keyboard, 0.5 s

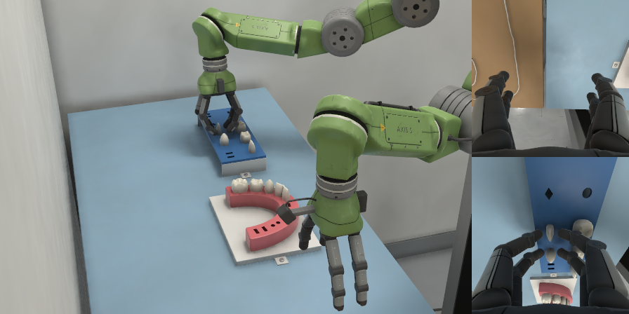R -56 786 1492, 5 99 -14, 96 -1 26, 23, tips 18 -19 147, 18 20 147, -18 19 147, -18 -19 147. L 136 689 821, 0 100 0, -27 0 96, 126, tips 18 74 147, 18 -74 147, -18 -74 147, -18 74 147. Base. Camera 1677, -1 51 86, 100 2 0

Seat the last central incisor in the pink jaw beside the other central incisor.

R> f6
